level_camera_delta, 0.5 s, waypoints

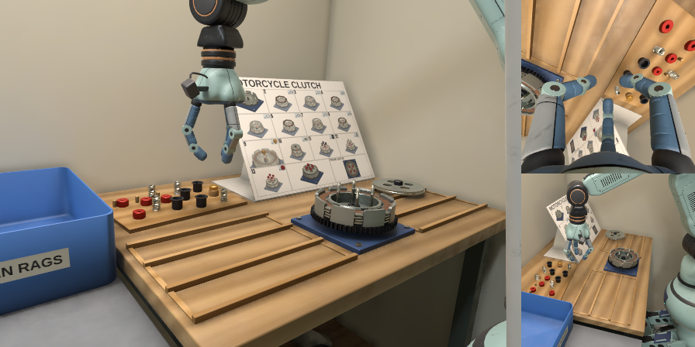R -72 131 667, 1 100 0, -61 1 79, 40, tips 0 -28 146, 24 14 146, -24 14 146. Base. Camera 258, 1 24 97, 100 -4 0

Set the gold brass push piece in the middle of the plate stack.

R495500525500500501494t500501500i499499500m501499500 B500499500
